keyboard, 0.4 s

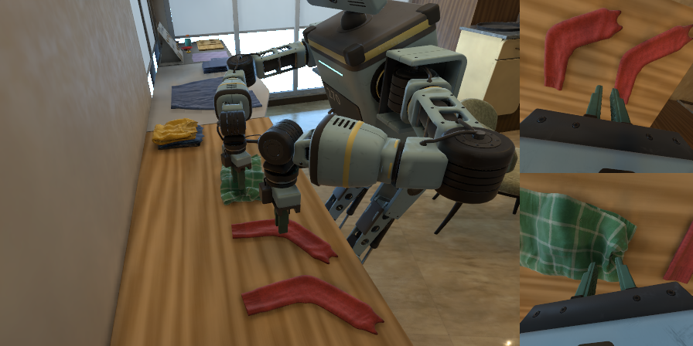R -91 590 854, 0 100 1, 50 0 -87, 32. L 30 493 541, 0 100 -1, 23 -1 -97, 16. Base. Camera 1445, -2 55 84, 100 4 0

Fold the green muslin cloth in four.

R> d1 r5 s9 q16
